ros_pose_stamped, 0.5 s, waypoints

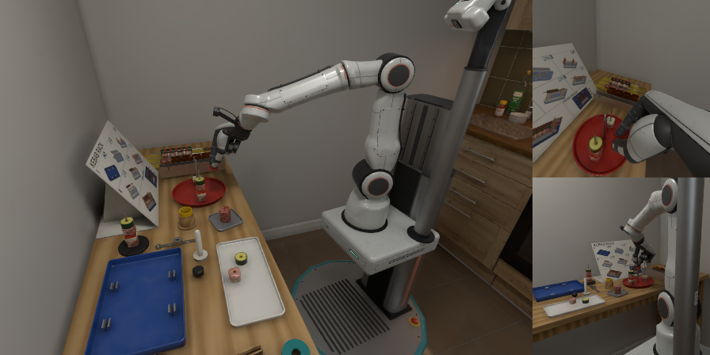R 552 -300 1008, 43 -3 -90, -8 -100 0, 0, tips 20 54 176, 23 81 178, 9 64 90, -14 61 80, -31 59 72. Base. Camera 768 667 1481, -36 -80 -48, -91 41 0
pose: {position: {x: 0.5520, y: -0.3001, z: 1.0076}, orientation: {x: 0.975, y: -0.040, z: 0.221, w: 0.007}}
gripper: {position: 0.0000}
thumb: {thumb_x: 0.0205, thumb_y: 0.0536, thumb_z: 0.1764}
index: {index_x: 0.0225, index_y: 0.0812, index_z: 0.1783}
middle: {middle_x: 0.0094, middle_y: 0.0642, middle_z: 0.0896}
ring: {ring_x: -0.0140, ring_y: 0.0606, ring_z: 0.0797}
little: {little_x: -0.0315, little_y: 0.0591, little_z: 0.0722}
base: {forward: 0.0000, left: 0.0000, turn_left: 0.000}

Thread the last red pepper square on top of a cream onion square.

pose: {position: {x: 0.5655, y: -0.4105, z: 1.0388}, orientation: {x: 0.974, y: -0.036, z: 0.224, w: 0.007}}
gripper: {position: 0.0001}
thumb: {thumb_x: 0.0218, thumb_y: 0.0633, thumb_z: 0.1734}
index: {index_x: 0.0237, index_y: 0.0723, index_z: 0.1753}
middle: {middle_x: 0.0094, middle_y: 0.0641, middle_z: 0.0893}
ring: {ring_x: -0.0142, ring_y: 0.0608, ring_z: 0.0802}
little: {little_x: -0.0307, little_y: 0.0591, little_z: 0.0725}
base: {forward: 0.0003, left: 0.0004, turn_left: 0.000}
